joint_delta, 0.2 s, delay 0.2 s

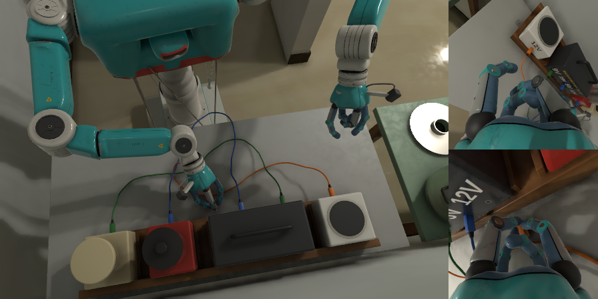R joints 90 27 -83 91 40 -67 -96, 596 12 18, 71 16 -69, -67 -15 -73, 0, tips 0 -13 123, 5 0 121, 0 -17 79, -17 0 125. L joints 103 96 -86 117 -99 56 46, 538 377 188, 66 -6 -75, 75 -5 66, 0, tips 0 -17 96, 21 0 123, 0 16 68, -21 0 123. Torso joints 292. Base. Camera 724 9 840, -32 9 -94, 26 97 1

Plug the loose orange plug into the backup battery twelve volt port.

R494498497497493504503500i493500496m500500499r509500496 L500500500500500500500501t500494489i500500500m500501509r500500500 B500500500
